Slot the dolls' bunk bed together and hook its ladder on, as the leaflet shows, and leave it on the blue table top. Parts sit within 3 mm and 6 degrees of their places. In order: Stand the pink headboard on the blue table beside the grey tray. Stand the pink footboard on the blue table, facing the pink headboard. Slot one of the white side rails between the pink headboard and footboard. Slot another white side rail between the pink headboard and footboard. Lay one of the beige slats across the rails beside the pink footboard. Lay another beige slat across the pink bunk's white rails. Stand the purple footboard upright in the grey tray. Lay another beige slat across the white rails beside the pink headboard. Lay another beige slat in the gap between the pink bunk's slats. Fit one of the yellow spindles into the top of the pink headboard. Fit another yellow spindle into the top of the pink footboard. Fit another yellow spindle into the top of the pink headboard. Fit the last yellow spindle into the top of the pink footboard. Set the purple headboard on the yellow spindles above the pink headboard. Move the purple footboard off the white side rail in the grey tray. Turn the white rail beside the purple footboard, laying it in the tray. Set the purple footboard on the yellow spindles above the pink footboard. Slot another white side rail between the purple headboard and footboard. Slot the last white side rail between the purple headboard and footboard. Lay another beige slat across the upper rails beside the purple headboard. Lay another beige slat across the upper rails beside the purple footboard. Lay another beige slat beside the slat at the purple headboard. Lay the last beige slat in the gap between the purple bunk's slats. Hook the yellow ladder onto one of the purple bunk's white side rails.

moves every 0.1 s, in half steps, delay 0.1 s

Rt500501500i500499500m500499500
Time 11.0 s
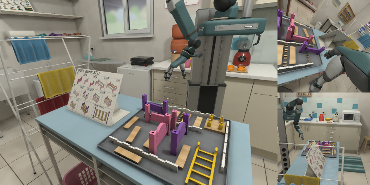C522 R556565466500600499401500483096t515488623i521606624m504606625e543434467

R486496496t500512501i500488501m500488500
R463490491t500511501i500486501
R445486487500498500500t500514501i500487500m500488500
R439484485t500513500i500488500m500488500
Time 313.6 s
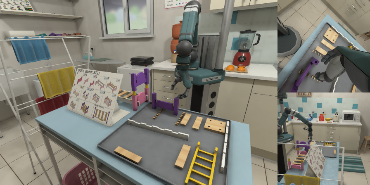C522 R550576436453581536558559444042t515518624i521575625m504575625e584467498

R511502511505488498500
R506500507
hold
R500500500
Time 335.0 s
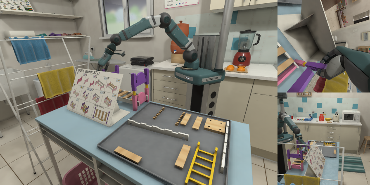C522 R435557498473587541441519421022t516528624i521565625m505565626e545478522

Rt499495500i500505500
hold
hold
hold
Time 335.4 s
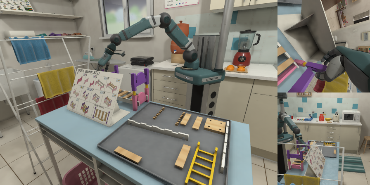C522 R435557498473587541441519422038t515520624i521574625m504574626e545478522

hold
hold
R500480500
R500460500
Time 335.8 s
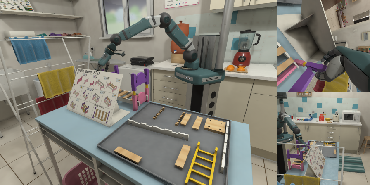C522 R435557498473587541441519422038t515520624i521573625m504574626e545478523

R500446500
R500444500
R500452500
R500466500
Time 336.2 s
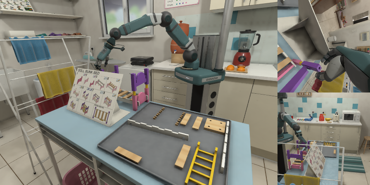C522 R435547498473587541441519421038t515520624i521573625m504574626e547476523

R500482500
hold
hold
hold
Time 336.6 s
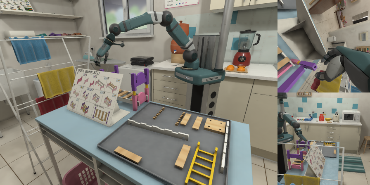C522 R435542498473587541441519421038t515520624i521574625m504574626e548475523

Rt500499500i499501500m500499499
Rt500493502i499509502m500490495
Rt500481501i497521501m500477479
Rt500473499i495526499m501472460
Rt500475497i495522496m502481461
Ri497512497m501494476
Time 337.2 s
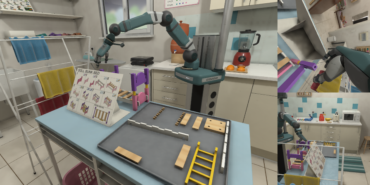C522 R435542498473587541441519421053t515503626i518594627m505550603e548475523

Rm500498490
Rm500500494
Rm500500495
R501490498t501511501i500488501
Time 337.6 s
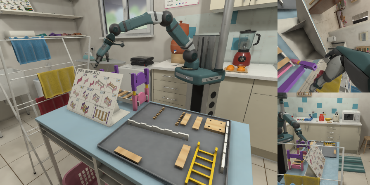C522 R435542498473587541441519421071t515488623i515605624m506543577e548475523

R504472495i500489501
R518466479498500499500t500515501i500487501
R535474458494500498500t500512500i500487500
R549484441493500497500t500513500i500487500
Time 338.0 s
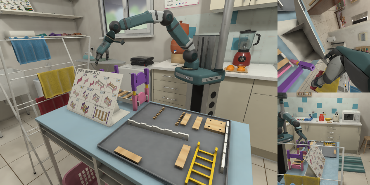C522 R437537496473588540441518421054t516499624i515593625m506543574e550474523

R559490427491500496500t500513500i500489500
R564494421488500497500t500512500i500488500
R567496420488500497500t500510500i500488500
R568500418489500495500t500509500i500488500
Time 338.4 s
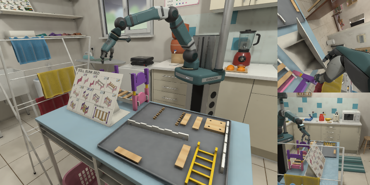C522 R449535481475591534442514420030t515515624i515577625m506543574e558469520

R566504417490500493500t500509500i500490500
R566510417490498493500t500510500i500495500
R568514418490498493500t500503499i500495499
R567516420490498493500t501515496i502482495m500500498
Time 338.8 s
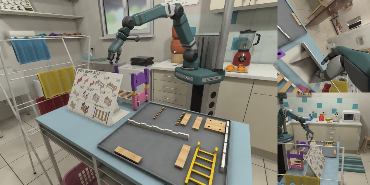C522 R465536462478594525443509418011t515527625i516565626m506543574e566466516

R564522421490498493500t500504499i500495499m500501500
R564526421490498493500t501515495i502487495m500500498
R564530421490498493500t499497501i499505501m500500501
R564534421490498493500t500506498i501495498m500500498
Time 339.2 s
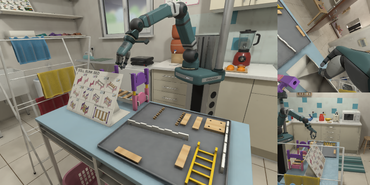C522 R477541447482597519444506417000t516536622i517554623m506544573e569465513

R563538423490498493500t499492503i498511503m500500501
R563542424492498492500m500500501
R562546426492498492500
R559548427492498494500
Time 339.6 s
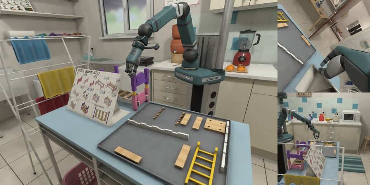C522 R491549430487598512446503416003t515533623i516559624m506544574e570467507

R558552429492498492500i500501501
R558554431492498492500
R555558432492500492500
R553566438492500492500
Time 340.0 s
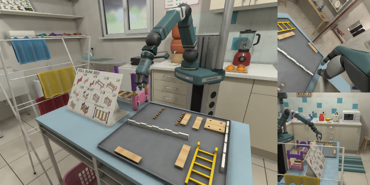C522 R503561415492599506447501415007t515531624i515563625m506544574e570470499

R548574444493498495500
R539584454495498496500
R530590465495500496500
R520592478
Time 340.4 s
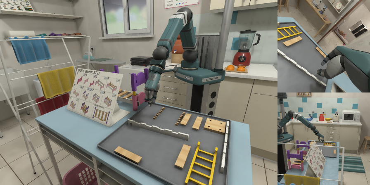C522 R513577402497600502448500415007t515530624i516563626m506544574e569477489

R510588491
R503576497
R500556500500500500500
R500532500
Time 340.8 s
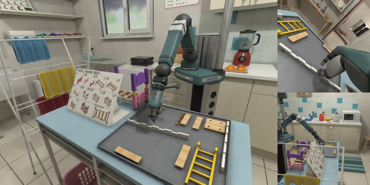C522 R516596399498600501448500415007t515530624i516563626m506544574e565486482

hold
R501502503
hold
hold
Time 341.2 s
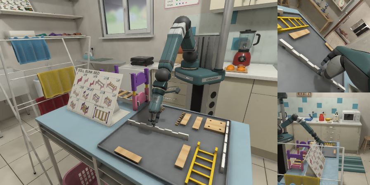C522 R516600399498600501448500415007t515530624i516563626m506544574e564488480

R498518499
R498536499
R498534499
R500524500
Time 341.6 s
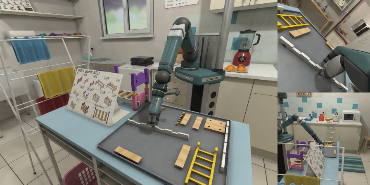C522 R515605399498600501448500415007t515530624i516563626m506544574e563492478

R500512500
hold
hold
hold
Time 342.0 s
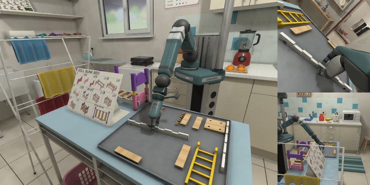C522 R515608399498600501448500415007t515530624i516563626m506544574e562493478

Rt500505500i500494500
hold
Rt500505500i501494500
Rt500504500i501494500
Rt500504500i501494500
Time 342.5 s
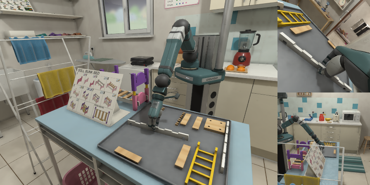C522 R515608399498600501448500415000t515535624i516557626m506544574e562493478

Rt500501500i500497499
Rt500504498i501493497m500500499
Rt501509497i502491496m500500497
Rt502513495i502492496
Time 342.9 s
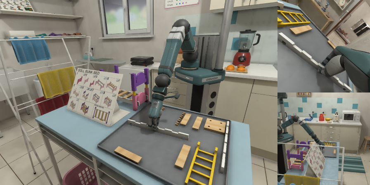C522 R515607399498600501448500415000t515534625i516553626m506544574e563493478

Ri501494497m500500497
Ri501493496m500500497
Rt501510497i501490496m500500497
hold
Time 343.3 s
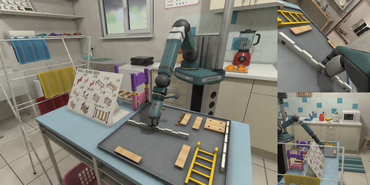C522 R515608399498600501448500415000t515537623i517555626m506544570e562493478

Rt501508498m500500497
hold
Rm500500498
hold
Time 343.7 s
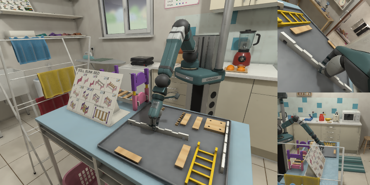C522 R515608399498600501448500415000t515537624i516555626m506544566e562493478

hold
Rt502510497
hold
hold
hold
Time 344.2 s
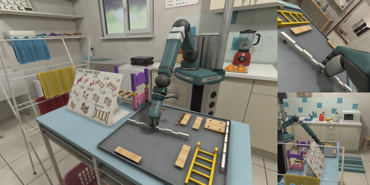C522 R515608399498600501448500415000t516537624i516555626m506544566e562493478

hold
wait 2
R499474502
R499448502
R496432505
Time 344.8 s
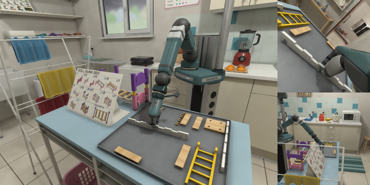C522 R515604399498600501448500415000t516537624i516555626m506544566e563492478

R490426509
R474416515501502503500
R460410522500502504500
R454408526502502505500
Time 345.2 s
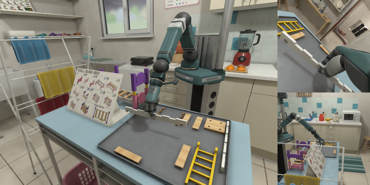C522 R510584402496600501447499415000t516537624i516555626m506544566e566481487

R453408530504500506500
R452412536503500508500
R452414542501502507500
R452420551503502508500
